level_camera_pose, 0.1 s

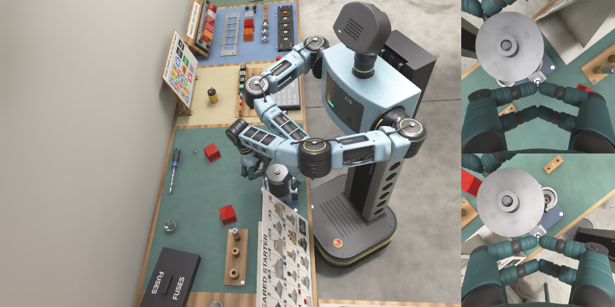R 56 1167 719, -23 95 21, 68 0 74, 0, tips 19 -8 109, 19 8 109, -19 6 108, -19 -5 108. L -73 1167 751, 24 95 -20, -67 1 -74, 0, tips 19 8 109, 19 -9 109, -19 -6 107, -19 5 108. Base. Camera 2124, -13 80 59, 99 16 0
R514792430477595521568500574000t500500500i500500500m500500500r500500500 L482792438524595480433501426000t500500500i500500500m500500500r500500500 B500500500

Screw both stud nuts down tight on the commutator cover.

R515792430473595515550500587000t500502499i500498499m500498500r500502500 L481792437528595485450501414000t500499499i500503498m500502499r500499499
